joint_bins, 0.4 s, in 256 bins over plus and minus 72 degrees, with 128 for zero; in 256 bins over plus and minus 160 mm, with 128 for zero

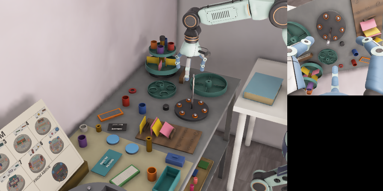R joints 3 17 82 2 71 -39, 510 -26 238, 2 1 -100, 81 58 2, 108, tips 0 -62 146, 54 31 147, -54 31 147. Torso joints 222. Base. Camera 232 1248 1025, 30 -76 -58, -94 -35 -3

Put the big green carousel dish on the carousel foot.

147 124 133 132 127 103 194 128 128 128 128 128 128 128 128 128 128 128 128 128
